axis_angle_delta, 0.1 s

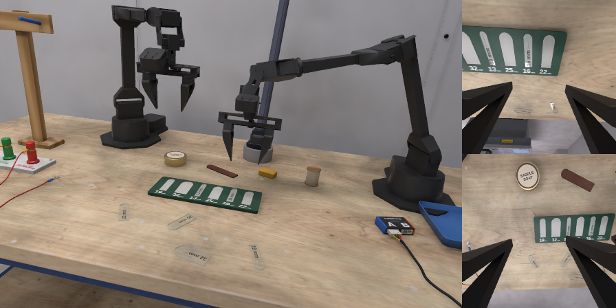R 292 -177 1011, 0 0 -100, -15 99 0, 66. L 305 39 916, 33 5 -94, -13 99 1, 65. Camera 984 223 1194, -89 -29 -36, -33 94 7

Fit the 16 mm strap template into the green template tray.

right position: 0.0 0.0 0.0; gripper: 6.6
left position: 0.2 0.9 1.7; rotation: -0.16 0.99 0.03 7.6
